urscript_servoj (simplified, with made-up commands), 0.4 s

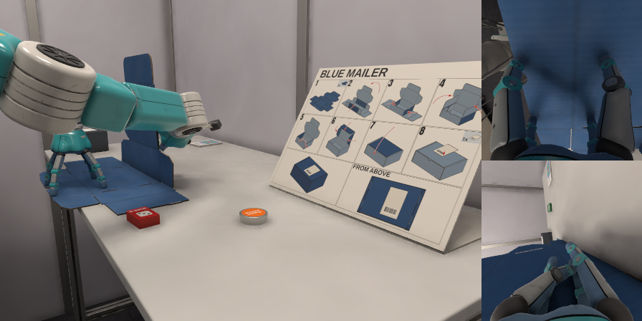R joints 53 32 -55 62 -49 45 -37, 578 -48 104, 17 92 -35, -74 -12 -66, 0, tips 0 21 112, 18 0 131, 0 25 131, -19 0 131. L joints 58 16 -70 94 -121 93 130, 358 7 12, -1 0 -100, 70 72 -1, 126, tips 0 74 122, 73 0 123, 0 -73 123, -73 0 123. Torso joints 520. Base. Camera 247 -930 244, 50 84 -21, 85 -52 -2
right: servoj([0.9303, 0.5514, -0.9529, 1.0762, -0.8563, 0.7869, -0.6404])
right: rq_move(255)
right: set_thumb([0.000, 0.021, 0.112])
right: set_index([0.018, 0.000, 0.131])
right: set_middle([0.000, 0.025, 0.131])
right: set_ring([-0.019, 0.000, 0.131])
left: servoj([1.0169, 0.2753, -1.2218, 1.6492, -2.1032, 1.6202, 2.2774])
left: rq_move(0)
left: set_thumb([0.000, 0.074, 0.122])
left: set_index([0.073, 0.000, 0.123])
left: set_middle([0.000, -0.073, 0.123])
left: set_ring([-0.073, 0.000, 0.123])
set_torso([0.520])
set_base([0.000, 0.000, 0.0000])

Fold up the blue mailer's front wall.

right: servoj([0.9450, 0.5642, -0.9754, 1.0882, -0.8485, 0.9675, -0.7051])
right: set_thumb([0.000, 0.023, 0.109])
right: set_index([0.017, 0.000, 0.131])
right: set_middle([0.000, 0.021, 0.130])
right: set_ring([-0.017, 0.000, 0.130])
left: servoj([1.0067, 0.2742, -1.2253, 1.6265, -2.0927, 1.6031, 2.2457])
left: rq_move(15)
left: set_thumb([0.000, 0.066, 0.125])
left: set_index([0.071, 0.000, 0.124])
left: set_middle([0.000, -0.071, 0.124])
left: set_ring([-0.068, 0.000, 0.125])
